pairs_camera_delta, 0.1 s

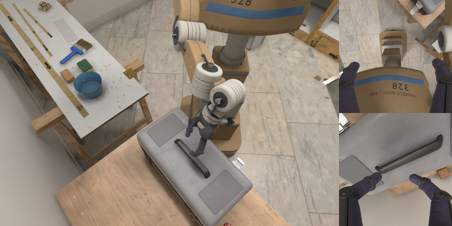R 68 96 689, -31 59 74, 15 80 -58, 49, tips 0 -33 146, 0 33 146. L 257 -312 556, 1 49 87, -100 -6 4, 126, tips 0 75 146, 0 -74 147. Camera 894, 0 -50 -87

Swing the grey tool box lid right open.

R: position x=+14 y=-2 z=+3 rotation rx=-3.3 ry=-0.9 rz=+2.8 grip=-22 thumb thumb_x=+0 thumb_y=+12 thumb_z=+0 index index_x=+0 index_y=-12 index_z=+0 | L: position x=+0 y=+0 z=+0 rotation rx=-0.1 ry=+0.0 rz=+0.0
